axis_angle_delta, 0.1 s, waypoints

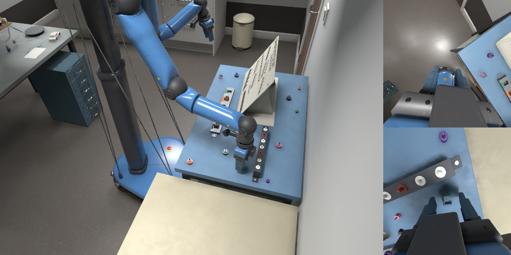R 513 -456 85, 0 0 -100, -46 -89 0, 56. L 377 378 229, 22 12 -97, 48 -88 0, 40. Base. Camera 370 -1219 1067, -6 70 -71, 100 4 -4

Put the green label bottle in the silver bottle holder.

right position: 0.0 0.0 -0.6; rotation: -0.48 -0.87 -0.10 0.1
left position: 0.0 -0.1 -0.1
base: 0.0 0.0 0.0
